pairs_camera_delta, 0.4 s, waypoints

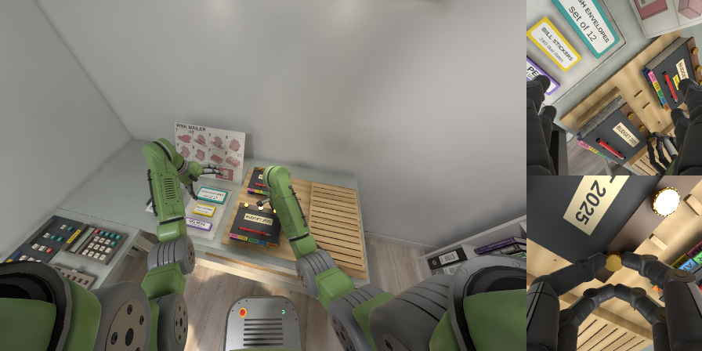R 70 157 811, 10 59 80, -42 -70 58, 13, tips 18 -14 146, 18 14 146, -18 5 143, -18 -5 143. L -247 33 760, 27 40 88, 71 -70 9, 126, tips 18 74 147, 18 -74 147, -18 -74 147, -18 74 147. Base. Camera 844, 0 -63 -77

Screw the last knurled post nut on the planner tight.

R: position x=+2 y=+0 z=+1 rotation rx=+0.0 ry=+0.2 rz=+0.1 grip=+7 thumb thumb_x=+0 thumb_y=-4 thumb_z=+0 index index_x=+0 index_y=+4 index_z=+0 middle middle_x=+0 middle_y=+4 middle_z=+0 ring ring_x=+0 ring_y=-4 ring_z=+0 | L: position x=+1 y=-1 z=+0 rotation rx=-0.2 ry=-0.5 rz=-0.5 | base forward=+0 left=+0 turn_left=+0.0
